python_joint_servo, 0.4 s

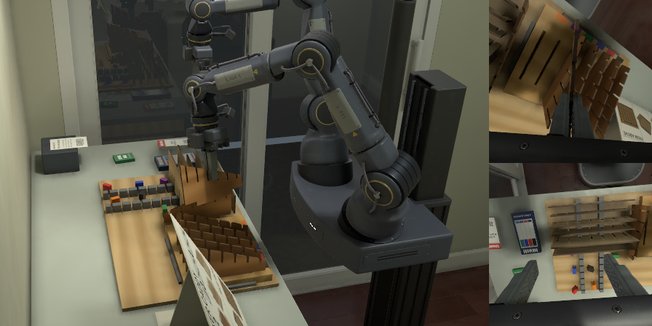R joints 9 3 4 92 -20 84 -3, 391 -335 336, 0 0 -100, 0 100 0, 81. L joints -51 50 -17 78 -13 80 69, 429 -35 209, -6 29 -96, -43 85 29, 3. Torso joints 588. Base. Camera 780 1313 987, -27 -84 -47, -96 29 4
right.servo_j([0.149, 0.057, 0.067, 1.602, -0.352, 1.458, -0.048])
right.gripper.move(0.081)
left.servo_j([-0.894, 0.879, -0.301, 1.361, -0.230, 1.388, 1.212])
left.gripper.move(0.003)
torso.move(0.588)
base.move(0.000, 0.000, 0.000)

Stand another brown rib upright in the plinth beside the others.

right.servo_j([0.148, 0.056, 0.067, 1.604, -0.351, 1.459, -0.047])
left.servo_j([-0.853, 1.057, -0.357, 1.155, -0.116, 1.655, 1.435])
left.gripper.move(0.000)
